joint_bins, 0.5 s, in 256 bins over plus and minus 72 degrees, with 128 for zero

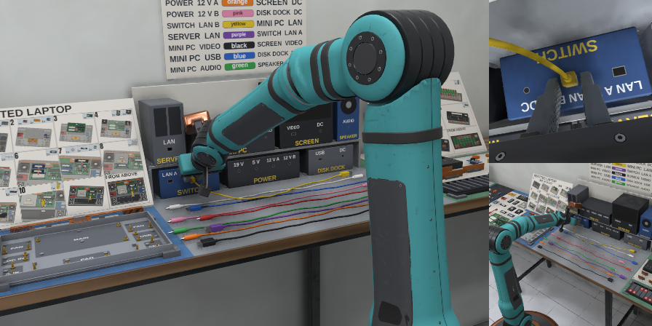R joints -8 1 115 -47 12 52, 809 67 58, 83 -4 -55, 4 100 0, 23. Camera -426 499 415, 88 -42 -24, -44 -90 -4

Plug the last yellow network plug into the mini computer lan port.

128 115 134 127 141 134 53
